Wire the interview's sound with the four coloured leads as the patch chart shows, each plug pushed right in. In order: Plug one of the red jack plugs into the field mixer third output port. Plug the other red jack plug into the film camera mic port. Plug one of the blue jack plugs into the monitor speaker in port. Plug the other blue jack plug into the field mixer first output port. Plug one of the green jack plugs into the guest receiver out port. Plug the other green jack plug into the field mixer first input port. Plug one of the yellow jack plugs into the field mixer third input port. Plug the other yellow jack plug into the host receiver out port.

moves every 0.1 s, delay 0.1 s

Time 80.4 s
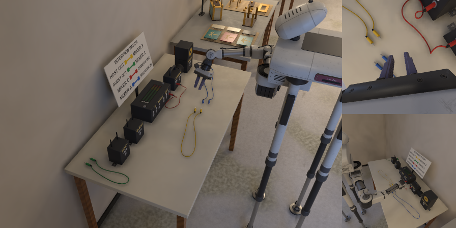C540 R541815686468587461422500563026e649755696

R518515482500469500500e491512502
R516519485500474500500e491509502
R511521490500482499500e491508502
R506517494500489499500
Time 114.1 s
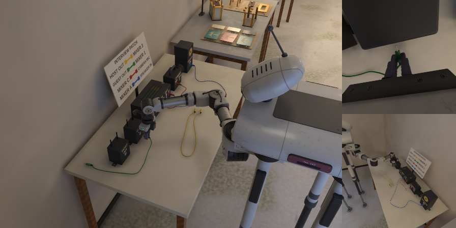C540 R464825585494600503539500592011e557761591

R498500506
R498500506
R498500505
R497500505
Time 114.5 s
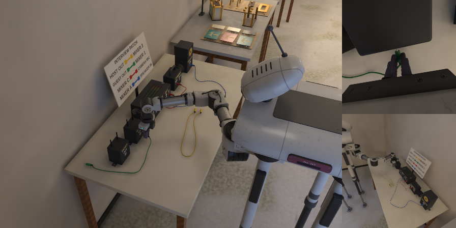C540 R463825587494600503539500592011e557761591

R497500504
R496500503
R495500503
R494500503
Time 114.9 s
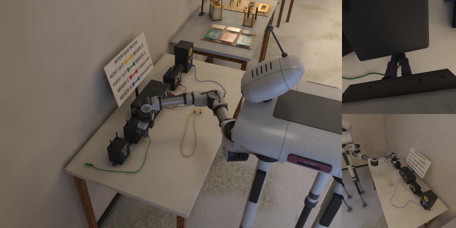C540 R461825588494600503539500592011e556761590

R494500503
R493501503
R493501503
R493501504
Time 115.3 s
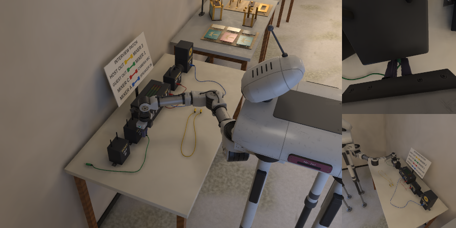C540 R459825589494600503539500592011e553761590

R492501504
R491501505
R489501505
R489501505
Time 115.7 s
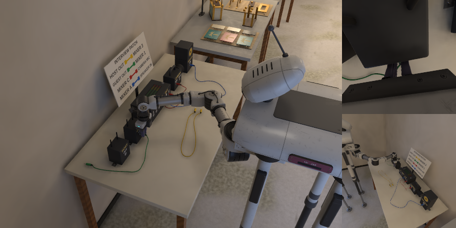C540 R458825590495600502539500592011e552761590

R491501504
hold
hold
R496500502e505496501
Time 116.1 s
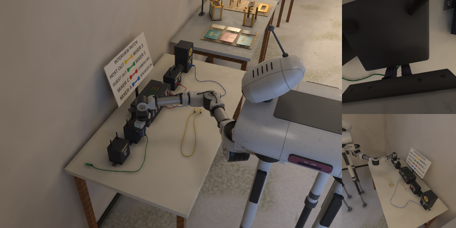C540 R458825590496600502539500592011e550762589

R500500500
R501500500
hold
hold
